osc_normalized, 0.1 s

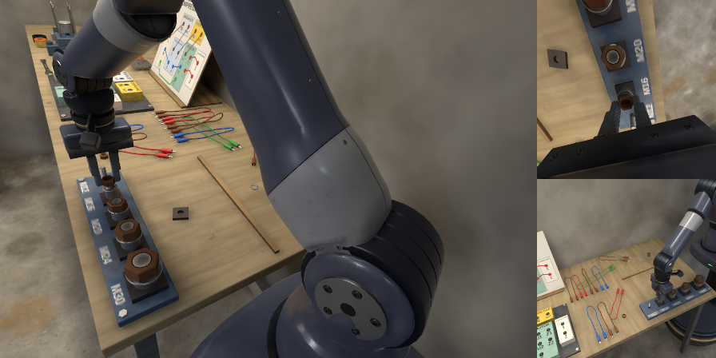R 575 116 73, 1 1 -100, 5 100 1, 25. Base. Camera 14 225 483, 55 -59 -59, -65 -75 15

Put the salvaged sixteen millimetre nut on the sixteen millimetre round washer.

[0.000, 0.000, 0.000, 0.000, 0.000, 0.000, 0.34, 0.000, 0.000, 0.000]
